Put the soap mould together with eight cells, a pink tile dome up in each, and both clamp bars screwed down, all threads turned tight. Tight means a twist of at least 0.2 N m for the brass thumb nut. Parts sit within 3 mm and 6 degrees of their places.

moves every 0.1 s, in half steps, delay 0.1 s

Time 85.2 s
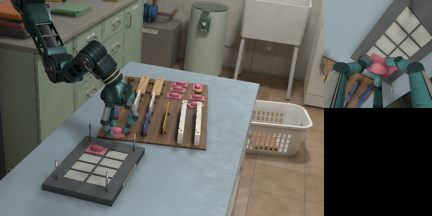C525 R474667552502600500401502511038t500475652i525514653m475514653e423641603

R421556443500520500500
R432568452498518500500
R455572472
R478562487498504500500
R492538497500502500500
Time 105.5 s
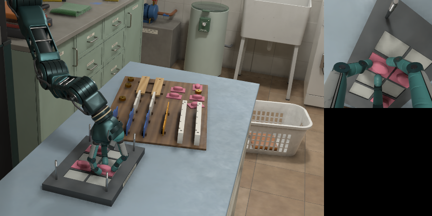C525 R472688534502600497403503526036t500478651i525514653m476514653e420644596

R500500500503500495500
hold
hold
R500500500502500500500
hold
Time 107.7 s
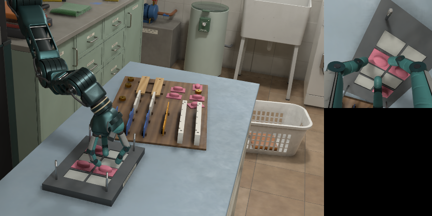C525 R472681534504600499404504526049t500468652i528516652m472516652e420641594

R530468513490468494500
R549464525484448494500
R560474534482434494500
R566482543480426495500
R567488545480424495500
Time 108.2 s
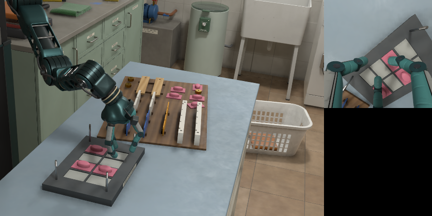C525 R484674541512599489403509479049t500467652i528516652m472516652e425638595

R565492548478424495500
R564494548477426498500
R564496550477426498500
R563498552475424500500
R561498555475424500500
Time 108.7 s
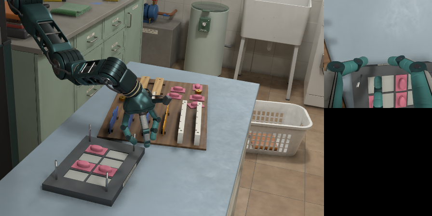C525 R501673553525595480438500422049t500467652i528516652m472516652e434633599

R560498557474426502500
R558498560472426503500
R557500562472426503500
R553502565472426503500
R552500567470428505500
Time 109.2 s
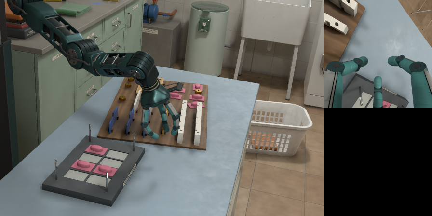C525 R516672569537590478500476403049t500467652i528516652m472516652e445625606

R550500570468428506500
R548498570468428506500
R545500573469428508500
R544498576469428508500
R540500577469430510500
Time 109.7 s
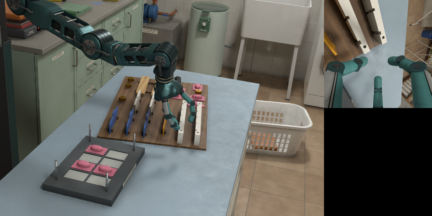C525 R529672587546587480558454433049t500467652i528516652m472516652e455620618

R536500578467430510500
R534498580467430510500
R532500581467428510500
R531500581467428510500
R525500582467430510500
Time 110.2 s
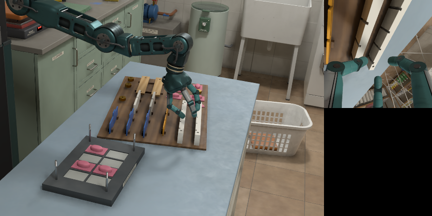C525 R538672608549586486586450495049t500467652i528516652m472516652e462620634

R521500585469430510500
R519500586470428512500
R517500584470428512500
R513500585470428512500
R509502584470430514500
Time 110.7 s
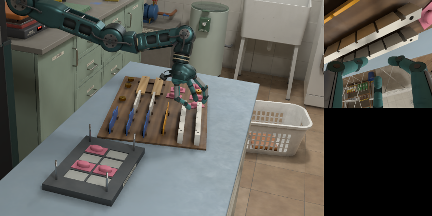C525 R543672630547588493572466561049t500467652i528516652m472516652e463626650

R509498586470428514500
R505500585472428513500
R501500586474426513500
R496500583474426513500
R496498583476426512500
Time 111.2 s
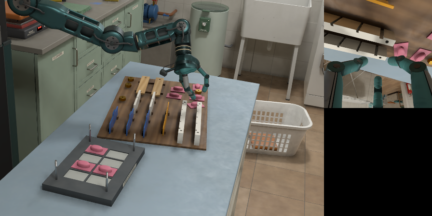C525 R543672652539592500520492598049t500467652i528516652m472516652e461633664

R492500582477426514500
R490502583479426514500
R487502581481426513500
R485504580481426515500
R483504579483424515500
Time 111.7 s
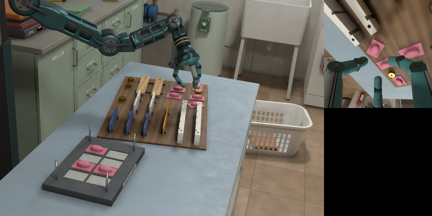C525 R540673674525597503455509589049t500467652i528516652m472516652e456638674

R480506577485424516500
R478508576485424516500
R476510576487424516500
R473518575490424517500
R472526571492428516500
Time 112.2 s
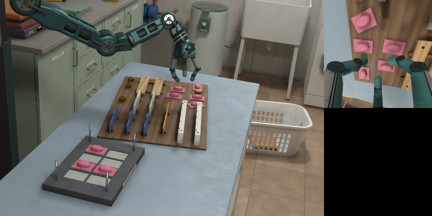C525 R534675694509600502408507539049t500467652i528516652m472516652e453641680

R476538553494444516500
R483544533497462511500
R491530515500482506500
R497512505500494502500
R500500500
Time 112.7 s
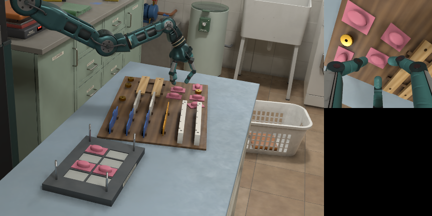C525 R530683702500600500400500510049t500467652i528516652m472516652e452642682

hold
R500504500
R500520500
R500538500
R500544500
R500536500
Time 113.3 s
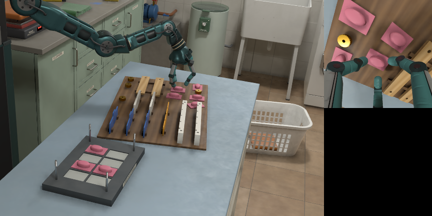C525 R530688702500600500400500510049t500467652i528516652m472516652e451643682

R500522500
hold
hold
Rt500499501
Rt500501501i498499500m502499500
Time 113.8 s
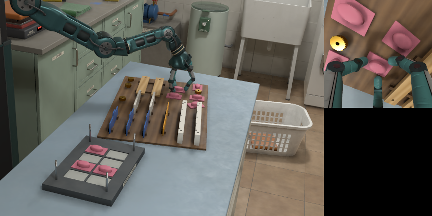C525 R530692702500600500401500510049t500467652i528516652m472516652e451644682

Rt500503500i496498500m504498500
Rt500504500
Rt500505500i496498500m504498500
Ri496498500m504498500
Rt500504500i499499500
Rt500505500i501500500m499500500
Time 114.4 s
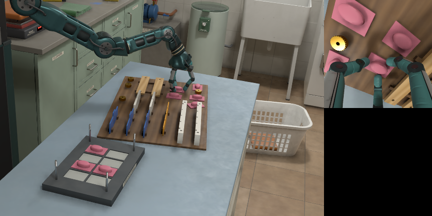C525 R530692702501600500401501510041t500471652i525515653m475514652e451644682

Rt500505500
Rt500505500
Rt500505500
Rt500505500
Rt500504500
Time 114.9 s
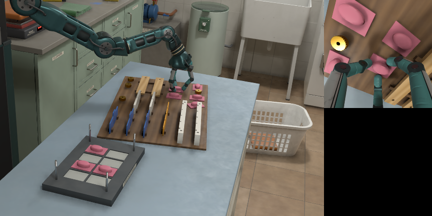C525 R530692702501600500401501510037t500479652i526515653m475515653e451644682

Rt500504500
Rt500499500i498499499m501499499
Rt500502499i494496498m506497498
Rt500503498i492495497m507496497
R500500498m507496498
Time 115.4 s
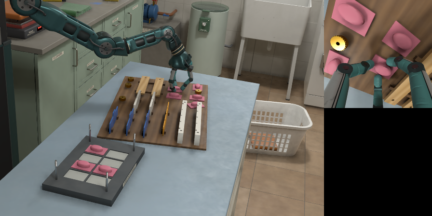C525 R530692702500600500401500510034t500482652i525515652m475514652e451644682

R500490498
R500476500
R500454500
R500444500
R500458500
hold
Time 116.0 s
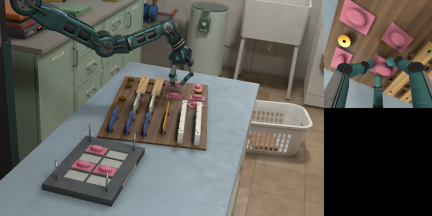C525 R530683702500600500401500510034t500482651i525515652m475514652e452641682

hold
hold
R506474499502504493500
R513446493504512484500
R523426476509530477500
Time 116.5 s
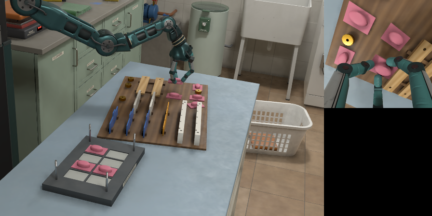C525 R531679702503600501401503512034t500482651i525515652m475514652e452642682

R531422459514550472500
R536432446517564471500
R534452438520570472500
R531470435523572476500
R529478435525572475500
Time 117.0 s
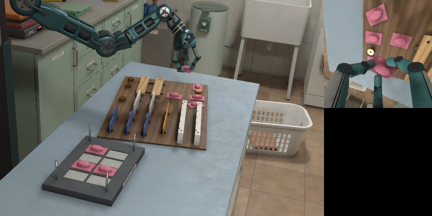C525 R539662690529595507422520559034t500482651i525515652m475514652e453642679

R529482433527572477500
R526488432529570476500
R523492428532570478500
R519498429534568479500
R519498427536568479500
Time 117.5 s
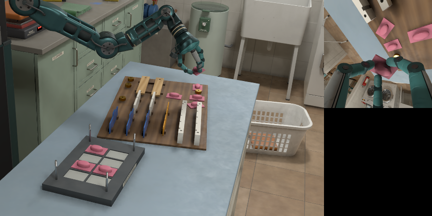C525 R547659672552585505477509597034t500483651i525515652m475514652e455641673

R517500426538566478500
R512500423540566480500
R510500423543564481500
R507500422545564481500
R505500420547562480500
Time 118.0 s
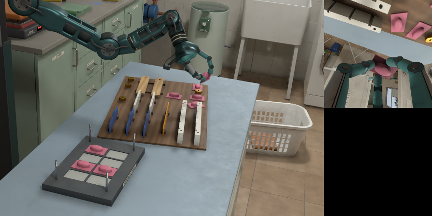C525 R551659652568573498532473591034t500483651i525515652m475514652e458639663

R500500418547560480500
R496500419549560482500
R492500419551560483500
R488500419551558483500
R484500419551558483500
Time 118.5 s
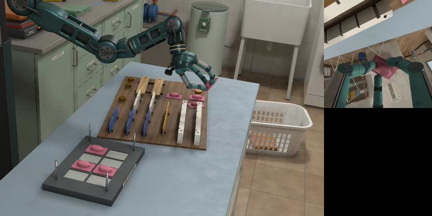C525 R550659631576564488562434542032t500484650i525515652m475514652e458638649

R482500420552558485500
R478498419552558485500
R474498420554556484500
R468500421554556486500
R467500424555556488500
